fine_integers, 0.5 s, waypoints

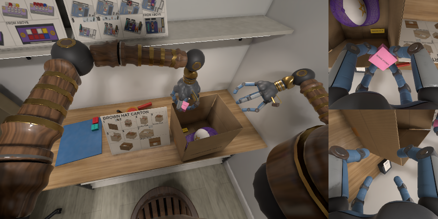R 552 -584 317, 23 67 -71, 84 24 50, 99, tips 0 -60 179, 59 0 179, 0 59 179, -60 0 179. L 558 -210 352, 4 3 -100, -76 65 -1, 49, tips 0 34 179, 35 0 179, 0 -35 179, -34 0 178. Base. Camera 111 -20 905, 61 -11 -78, -18 -98 0
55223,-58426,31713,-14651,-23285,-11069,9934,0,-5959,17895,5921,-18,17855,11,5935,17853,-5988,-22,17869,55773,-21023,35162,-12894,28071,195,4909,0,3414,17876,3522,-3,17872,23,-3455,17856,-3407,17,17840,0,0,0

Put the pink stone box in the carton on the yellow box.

55260,-58342,31772,-14645,-23281,-11080,9982,0,-5951,17898,5957,-18,17861,11,5970,17859,-5999,-15,17862,56044,-23948,21777,-12873,28036,-27,3408,0,2367,17443,2070,-17,17278,108,-1963,17196,-2153,9,17299,2,9,-2
